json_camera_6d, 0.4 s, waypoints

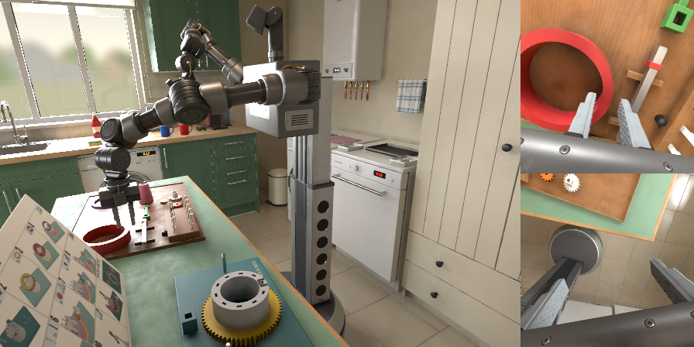R -311 -273 1337, 4 95 30, -79 -16 59, 110. L -426 155 941, 4 95 31, 91 -17 38, 31. Base. Camera 482, -4 -95 -31
{"right": {"position": [-0.311, -0.273, 1.337], "rotation": [-0.614, 0.262, -0.745, -0.788, -0.158, 0.595], "gripper": 0.110}, "left": {"position": [-0.426, 0.155, 0.941], "rotation": [-0.416, -0.267, 0.870, 0.909, -0.165, 0.384], "gripper": 0.031}, "base": [0.000, 0.000, 0.000]}

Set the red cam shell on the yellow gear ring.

{"right": {"position": [-0.311, -0.273, 1.336], "rotation": [-0.614, 0.262, -0.744, -0.788, -0.158, 0.595], "gripper": 0.110}, "left": {"position": [-0.425, 0.176, 0.947], "rotation": [-0.408, -0.267, 0.873, 0.912, -0.163, 0.376], "gripper": 0.001}, "base": [0.000, 0.000, 0.000]}
